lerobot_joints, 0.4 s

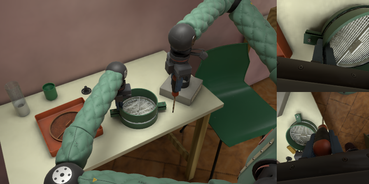R joints 112 33 -82 126 116 -95 -138, 508 -11 286, 0 0 -100, -80 60 0, 28. L joints 92 33 -90 104 91 -90 26, 753 45 64, 0 0 -100, -70 -71 0, 4. Torso joints 512. Camera 190 665 940, 43 -59 -68, -81 -59 -1
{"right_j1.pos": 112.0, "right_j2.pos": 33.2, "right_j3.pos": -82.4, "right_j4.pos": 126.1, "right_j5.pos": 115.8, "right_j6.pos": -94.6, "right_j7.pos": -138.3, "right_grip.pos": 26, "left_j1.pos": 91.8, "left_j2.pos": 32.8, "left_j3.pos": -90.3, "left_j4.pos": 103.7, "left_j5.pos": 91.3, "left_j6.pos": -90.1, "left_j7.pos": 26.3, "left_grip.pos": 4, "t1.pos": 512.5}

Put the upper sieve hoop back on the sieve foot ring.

{"right_j1.pos": 112.0, "right_j2.pos": 33.2, "right_j3.pos": -82.4, "right_j4.pos": 126.1, "right_j5.pos": 115.8, "right_j6.pos": -94.7, "right_j7.pos": -138.3, "right_grip.pos": 0, "left_j1.pos": 91.7, "left_j2.pos": 32.7, "left_j3.pos": -90.1, "left_j4.pos": 103.4, "left_j5.pos": 91.6, "left_j6.pos": -90.0, "left_j7.pos": 26.1, "left_grip.pos": 0, "t1.pos": 512.6}
